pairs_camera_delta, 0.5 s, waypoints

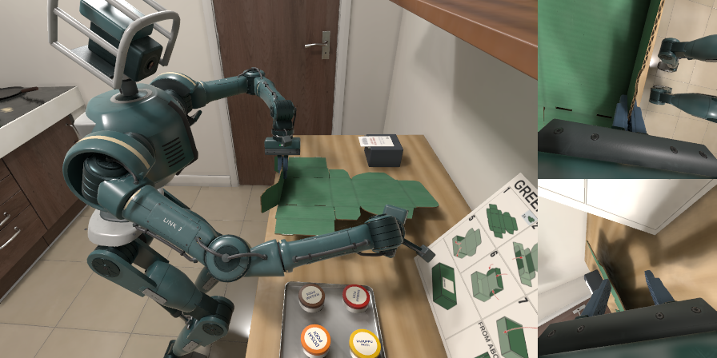R 319 127 792, 47 10 88, -28 96 4, 59. L 47 -14 1028, 2 94 35, -99 -2 13, 3. Base. Camera 1417, -6 -82 -57

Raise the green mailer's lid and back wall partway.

R: position x=+10 y=-26 z=+58 rotation rx=+0.1 ry=+1.2 rz=+0.8 | L: position x=+0 y=+2 z=-1 rotation rx=+0.2 ry=+0.1 rz=-0.3 grip=-3 | base forward=+0 left=+0 turn_left=+0.0
